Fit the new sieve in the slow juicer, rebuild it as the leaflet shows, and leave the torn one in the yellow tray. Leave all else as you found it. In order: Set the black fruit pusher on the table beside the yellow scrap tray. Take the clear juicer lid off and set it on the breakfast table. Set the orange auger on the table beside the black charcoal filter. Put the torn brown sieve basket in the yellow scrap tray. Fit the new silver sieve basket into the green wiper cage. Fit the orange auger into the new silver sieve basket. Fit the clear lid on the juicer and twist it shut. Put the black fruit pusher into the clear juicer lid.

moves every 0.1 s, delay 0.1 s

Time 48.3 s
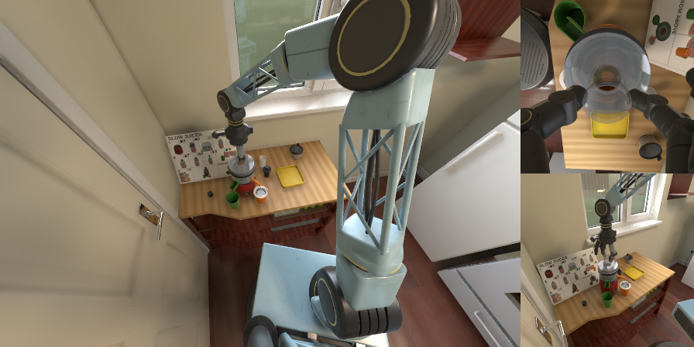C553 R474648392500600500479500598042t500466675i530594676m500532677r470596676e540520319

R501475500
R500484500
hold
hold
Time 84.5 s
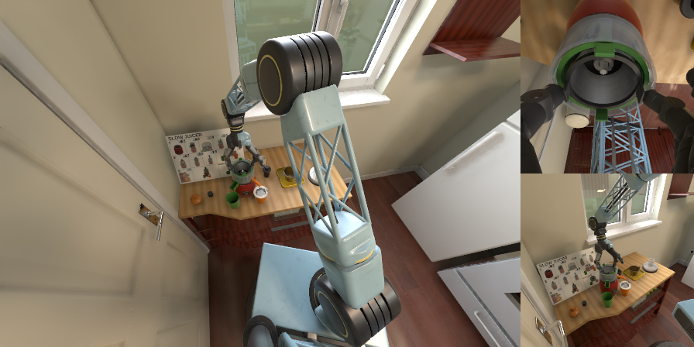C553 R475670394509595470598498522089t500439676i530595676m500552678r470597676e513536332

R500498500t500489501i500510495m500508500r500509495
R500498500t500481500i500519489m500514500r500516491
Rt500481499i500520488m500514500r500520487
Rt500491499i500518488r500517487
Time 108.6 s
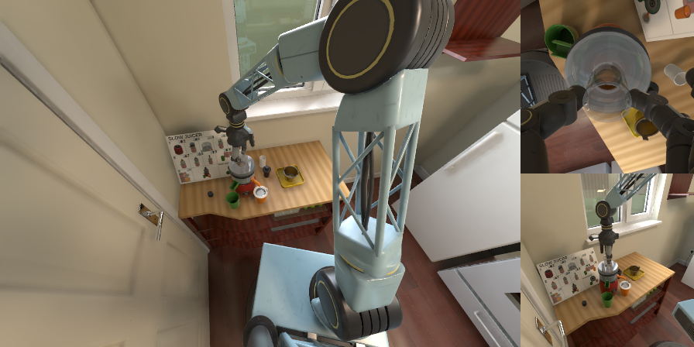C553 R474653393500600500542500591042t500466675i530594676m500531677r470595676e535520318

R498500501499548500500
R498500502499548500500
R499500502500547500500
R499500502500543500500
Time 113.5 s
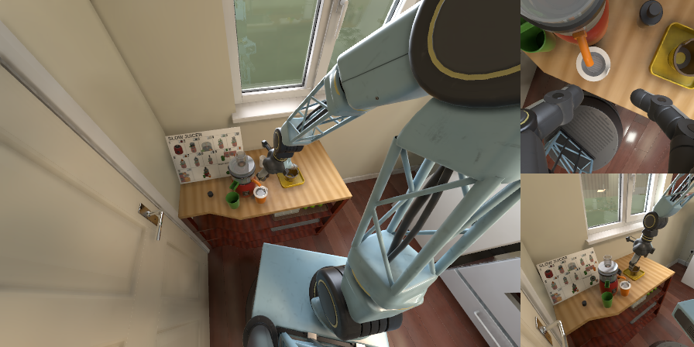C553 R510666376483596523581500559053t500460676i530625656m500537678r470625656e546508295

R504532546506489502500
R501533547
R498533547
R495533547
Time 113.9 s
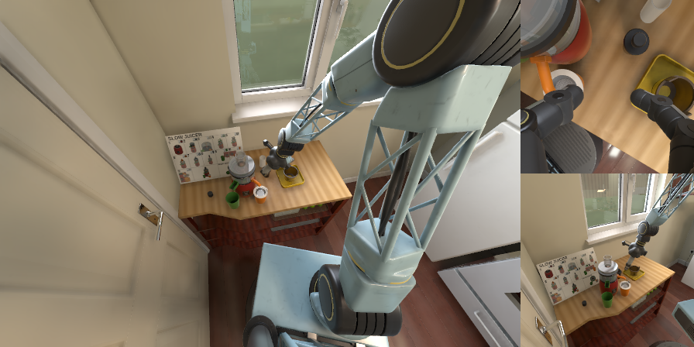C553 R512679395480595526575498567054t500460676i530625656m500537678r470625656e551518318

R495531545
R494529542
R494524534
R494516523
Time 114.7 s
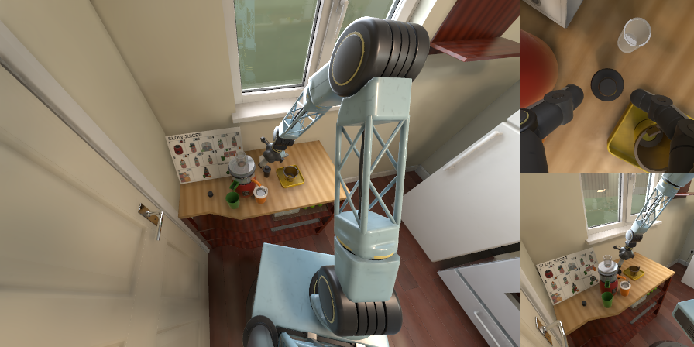C553 R509695416480594526575498566054t500460676i530625656m500537678r470625656e547534338

hold
R500499500
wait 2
R500500500
R500505500t500504500m500497500
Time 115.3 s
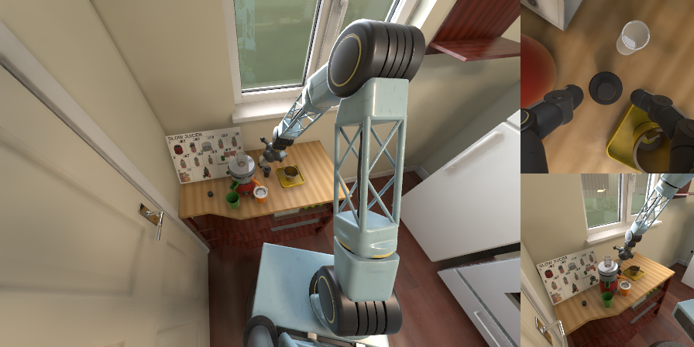C553 R509695417480594526575498566054t500460676i530625656m500537678r470625656e547534339

R500514501t500505500m500495500
R500522501t500505500
R500524501t500506500m500495500
R500518500t500506500m500495500
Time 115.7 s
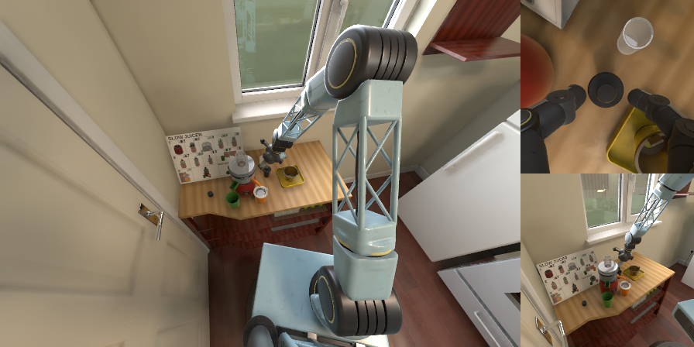C553 R509701417480594526575498566045t500465676i530625656m500533678r470625656e547539343

R500510499t500506500m500495500
Rt500506500m500495500
Rt500506500m500495500
Rt500506500m500495500
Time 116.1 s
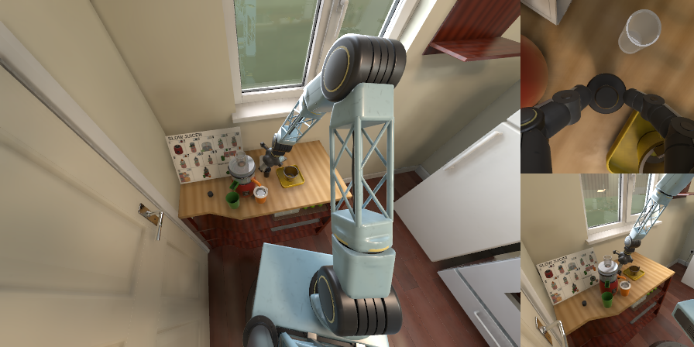C553 R508705417480594526575498566032t500472676i530625656m500527678r470625656e547540345

Rt500505500m500495500
Rt500505500m500495500
Rt500503499i500499501m500496499r500499501
Rt500510496i500495505m500485494r500495505
Rt500516493i500493506m500475489r500493506
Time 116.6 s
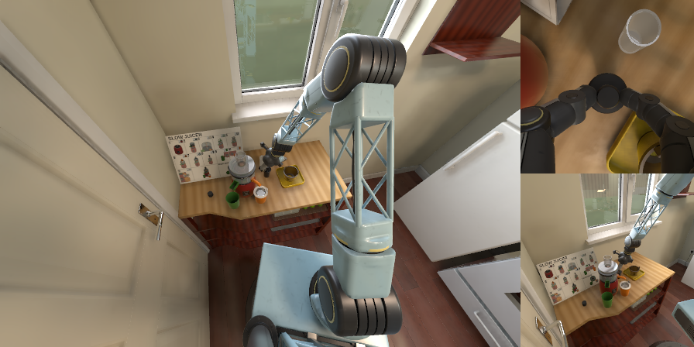C553 R509704417480594526575498566024t500476676i530625657m500523678r470625657e547540345

Rt500519492i500493506m500472487r500493506
Ri500492506m500472488r500492506
Ri500492506r500492506
R501498500i500492506r500492506
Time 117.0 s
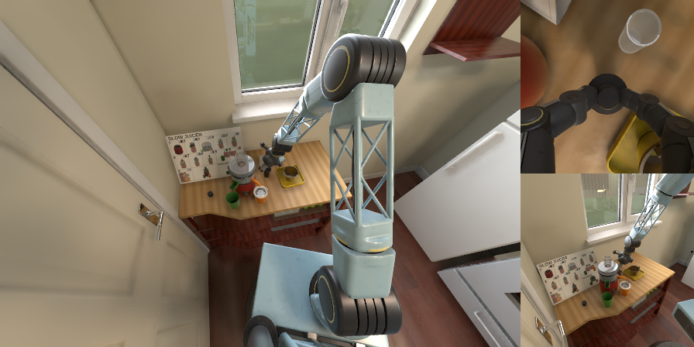C553 R509705417480594526575498566021t500478675i530616665m500522677r470615665e547540345

R501490500i500492505r500492505
R500480500i500492505r500492505
R500474500
R500474500i500493504r500493504
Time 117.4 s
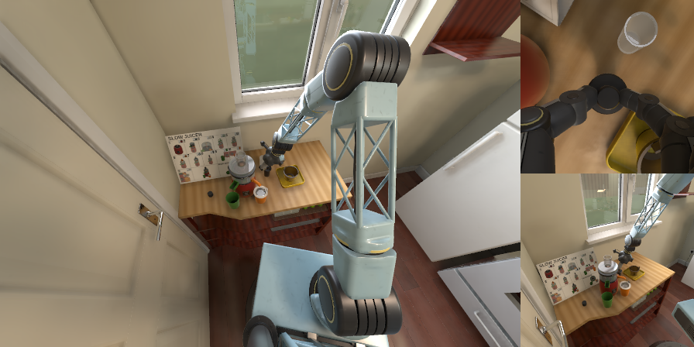C553 R509699417480594526575498566021t500478675i530606671m500522677r470606671e547536341

R500483501
hold
R500500500i500497501r500497501
hold
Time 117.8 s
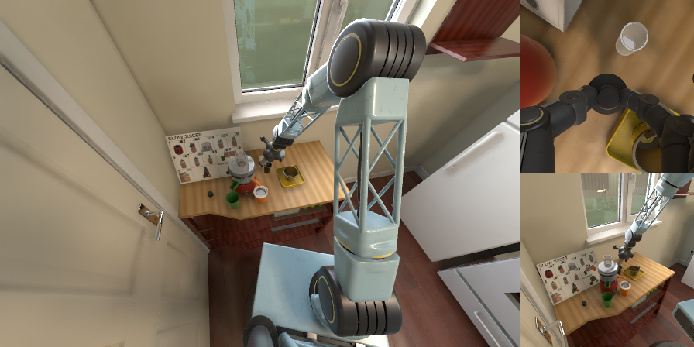C553 R509694417480594526575498566021t500478675i530600674m500522677r470600674e547534338

Ri500497501r500498501
R500495500i500496501r500496501
R500488500
R499475500
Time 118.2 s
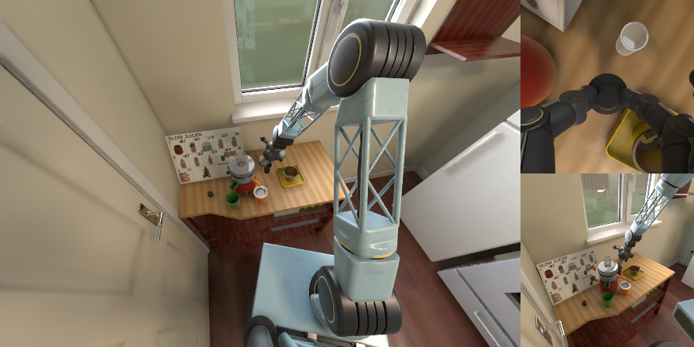C553 R509693417480594526575498566021t500478675i530595676m500522677r470596676e547533337

R498462498500501500500
R497452497
R495445496500502500500
R493442495
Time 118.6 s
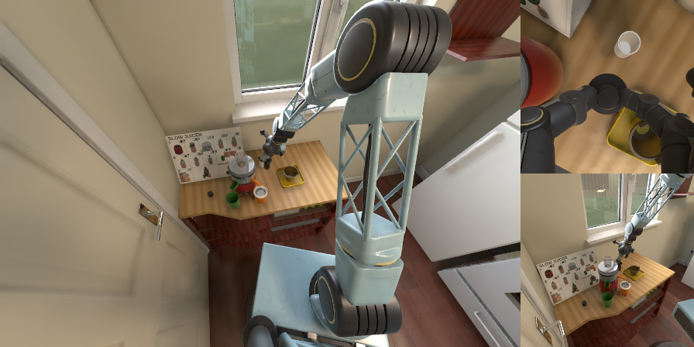C553 R508677416480594527576498565021t500478675i530594676m500522677r470594676e545523325

R490442493500502500500e496475460
R486443490
R485444489499502500500
R481445487
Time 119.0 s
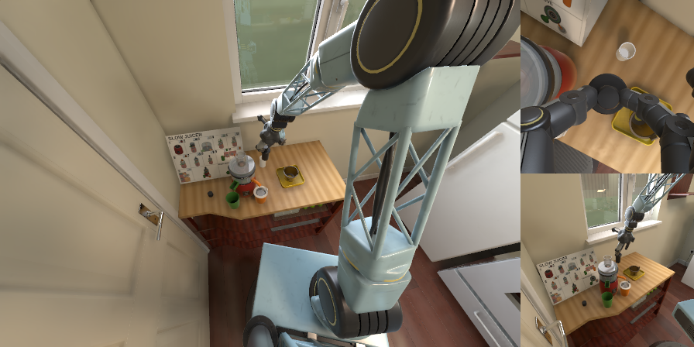C553 R503654413480594528577497563021t500478675i530594676m500522677r470594676e543514308

R479446485499502500500
R476449483
R472451481500502500500
R469455478
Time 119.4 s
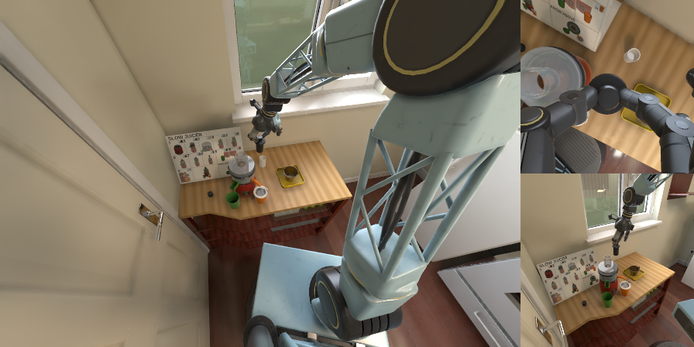C553 R495633407481594528579498561021t500478675i530594676m500522677r470594676e542508293

R465460474500501499500
R464472473500501500500
R463490474500502500500
R471506479
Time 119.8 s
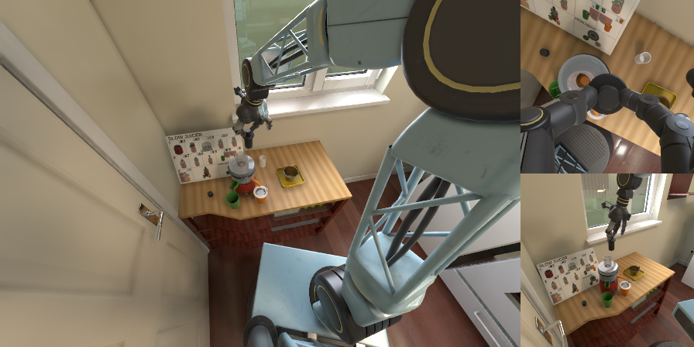C553 R481619397482594529580497559021t500478675i530594676m500522677r470594676e540505283

R482516487499501500500
R494516495
R499510499
hold
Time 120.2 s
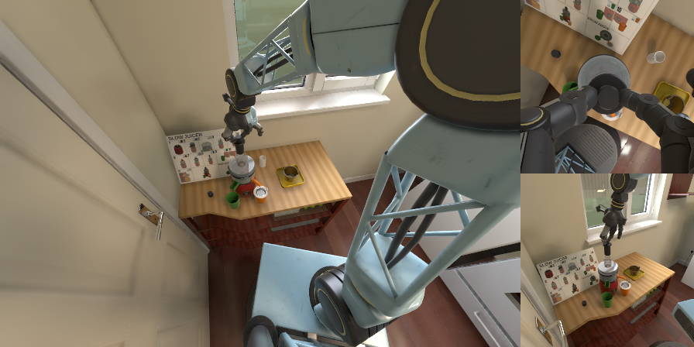C553 R474624392482594528581498558021t500478675i530594676m500522677r470594676e538505284

hold
hold
R500506501
R500512501
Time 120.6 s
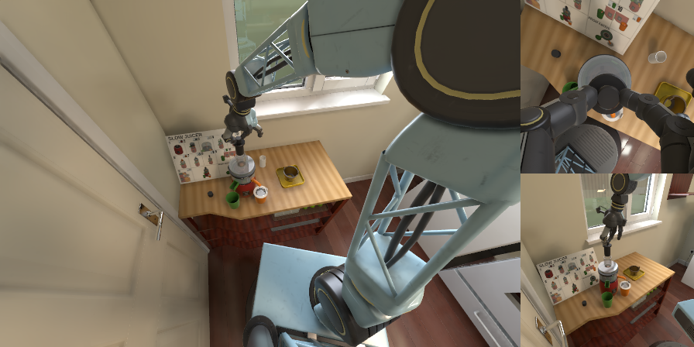C553 R474624392482594528581498558021t500478675i530594676m500522677r470594676e538505285

R500516500
R500514500
R501508499
hold
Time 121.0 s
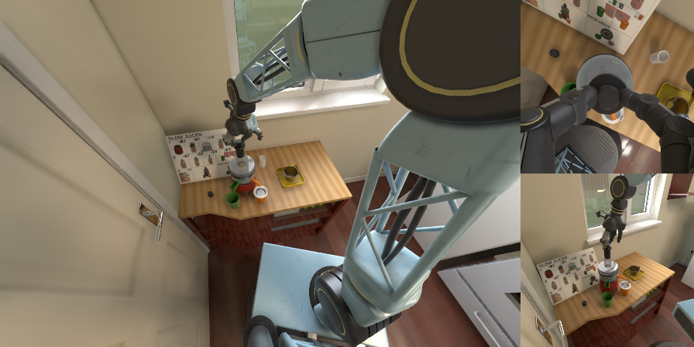C553 R474630392482594528581498558021t500478675i530594676m500522677r470594676e537506288

hold
hold
hold
R500511500
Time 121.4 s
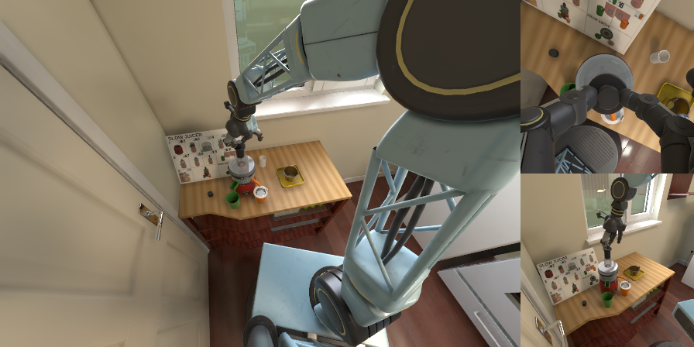C553 R474630392482594528581498558021t500478675i530594676m500522677r470594676e537506287

R500523500
R500531500
R500528500
R501521499
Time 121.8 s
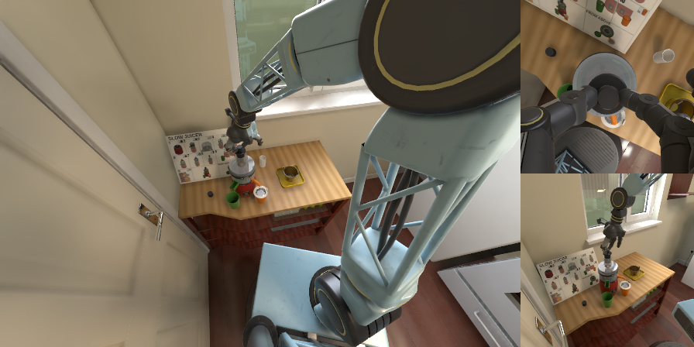C553 R474640392482594528581498558021t500478675i530594676m500522677r470594676e535508292

R500514499
R500508499
hold
R501502500
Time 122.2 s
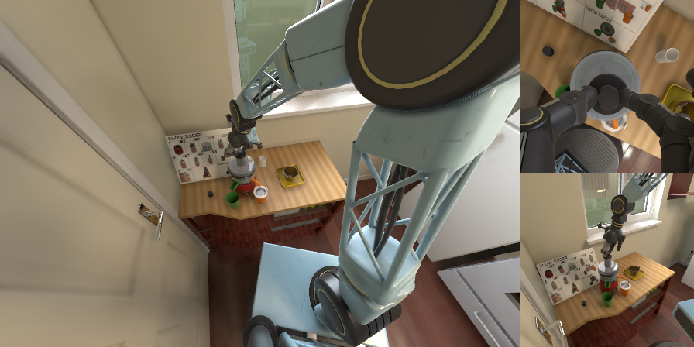C553 R474644392482594528581498558021t500478675i530594676m500522677r470594676e534509294

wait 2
Rt500509497m500485495
R501500500t500501500m500499500
Rt500499500m500501500
hold
Rt500499500
Rt500499500i500502499m500501500r500502499
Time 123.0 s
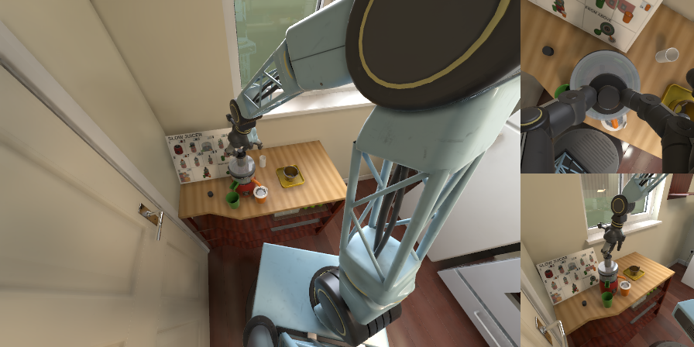C553 R474644392482594528581498558025t500476676i530594676m500524677r470594676e534509294

Rt500494500i500504498m500504500r500504498
Rt500489500i500516492m500510500r500516492
Rt500488500i500520489m500510500r500520489
Rt500492500i500516490m500506500r500516490
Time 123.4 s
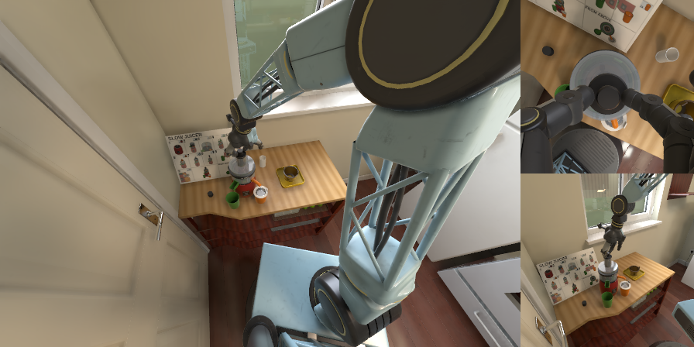C553 R474644392482594528581498558038t500469676i530604671m500530678r470604671e534509294

Ri500514490r500514490
R500493500t500497500i500510492m500502500r500510492
R500480501t500495500i500508494m500505500r500508494
R508468500t500492500m500509500
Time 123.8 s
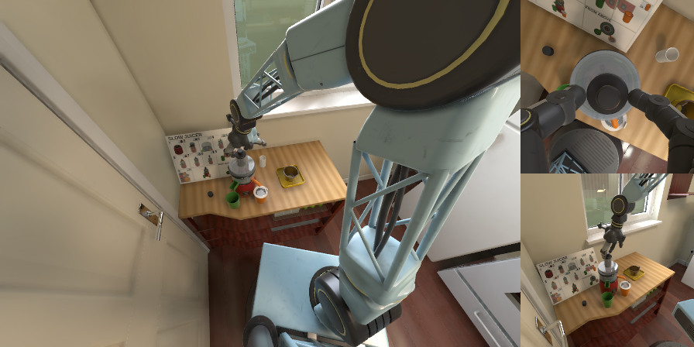C553 R474642392482594528581498558049t500463676i530621660m500535678r470621660e535508292

R522464498t500490500m500510500
R538469497
R549478495
R555487495
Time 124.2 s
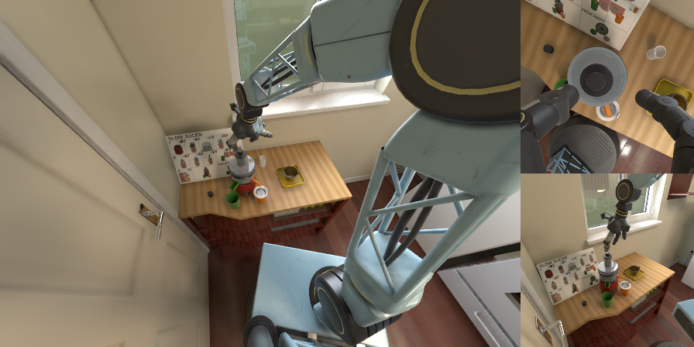C553 R484629391482594529581498558068t500454676i530625657m500545678r470624657e542504282

R558492494
R554496495
R544498496
R529500498
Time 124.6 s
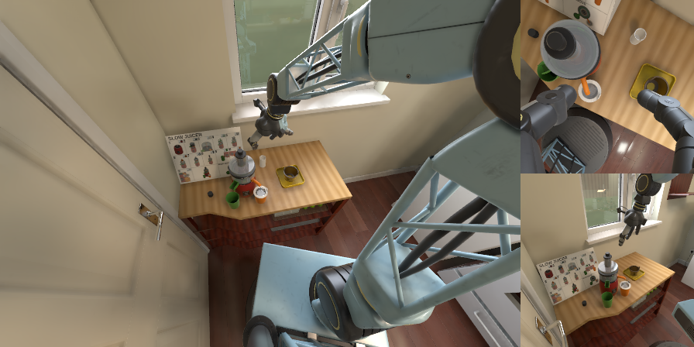C553 R506626389482594528581498558070t500452676i530624657m500545678r470624657e547502274

hold
hold
hold
R500500500
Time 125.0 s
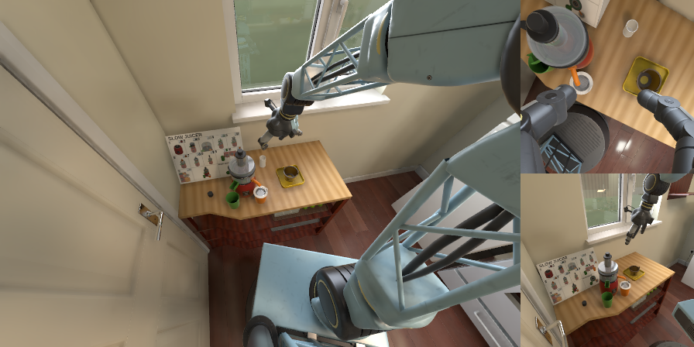C553 R511626389482594528581498558070t500452676i530624657m500545678r470624657e548502273

hold
hold
hold
hold
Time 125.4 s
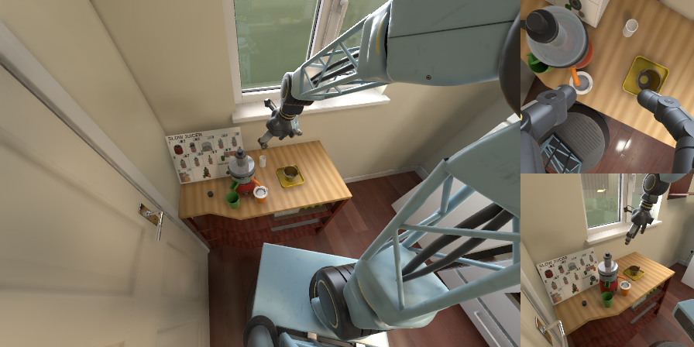C553 R511626389482594528581498558070t500452676i530624657m500545678r470624657e548502273

hold
hold
hold
hold
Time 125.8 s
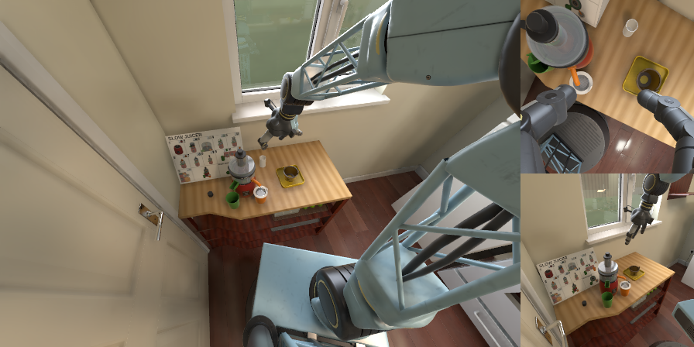C553 R511626389482594528581498558070t500452676i530624657m500545678r470624657e548502273

hold
hold
hold
hold
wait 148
done
